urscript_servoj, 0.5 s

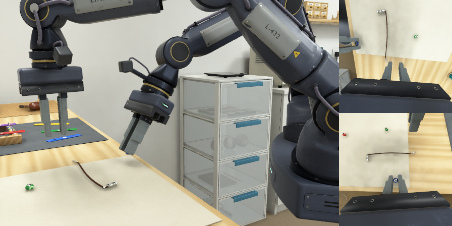R joints -68 67 -33 69 29 34 162, 476 298 33, 34 41 -85, 77 -64 0, 13. L joints 0 46 -24 49 -2 82 120, 601 364 81, 0 -1 -100, 70 72 -1, 18. Torso joints 380. Camera 216 897 230, 27 -94 -19, -96 -27 -1
servoj([-1.1846, 1.1709, -0.5696, 1.2017, 0.5061, 0.5990, 2.8231]) # right
rq_move(224) # right
servoj([-0.0081, 0.7996, -0.4188, 0.8613, -0.0328, 1.4313, 2.0956]) # left
rq_move(212) # left
set_torso([0.380])

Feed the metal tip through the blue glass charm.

servoj([-0.8805, 0.8779, -0.1360, 1.4123, 0.6643, 0.3881, 2.3047]) # right
rq_move(231) # right
servoj([-0.0313, 0.7769, -0.4263, 0.9227, -0.0437, 1.3908, 2.1088]) # left
